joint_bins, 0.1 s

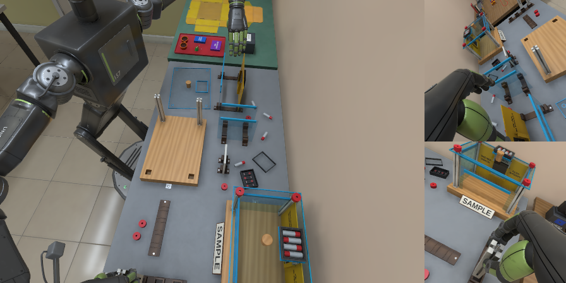R joints 52 82 -52 62 125 -72 -44, 431 -554 210, -10 29 -95, 94 35 1, 17, tips 16 28 124, 23 60 125, 6 59 125, -10 43 56, -22 42 51. L joints 71 86 -56 108 122 -73 -44, 390 332 314, 4 -7 -100, -42 90 -8, 96, tips 15 12 123, 21 -106 124, 4 -106 125, -13 -107 122, -28 -104 102. Torso joints 451. Base. Camera 635 -506 892, -19 52 -83, 92 39 3

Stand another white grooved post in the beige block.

127 128 130 136 131 125 122 5 128 128 128 128 128 128 128 128 128 128 128 128 128 128 128 128 128 128 128 128 128 128 255 128 128 128 128 128 128 128 128 128 128 128 128 128 128 128 128 128 128 128
